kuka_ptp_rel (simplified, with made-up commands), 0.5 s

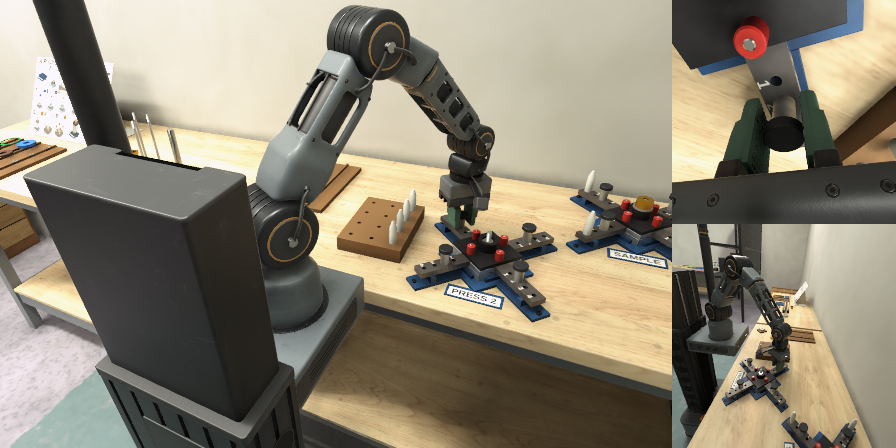R joints 30 31 106 -1 43 110, 445 -225 920, 0 -1 -100, -65 76 0, 27. Torso joints 515. Base. Camera -430 -374 1465, 74 40 -54, 45 -89 -5

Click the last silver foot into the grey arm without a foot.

PTP_REL {A1 -0.02, A2 0.12, A3 0.09, A4 -0.01, A5 -0.23, A6 0.02}
GRIP(18.6)
